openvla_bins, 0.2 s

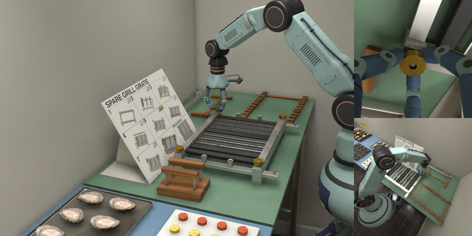R 173 -47 1649, 5 93 37, -59 33 -74, 23, tips 0 -20 146, 17 9 147, -17 10 146. Base. Camera 664, -4 -93 -38

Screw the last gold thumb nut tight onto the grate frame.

128 128 128 132 207 160 16 128 128 128 128 128 128 128 128 128 128 128 128
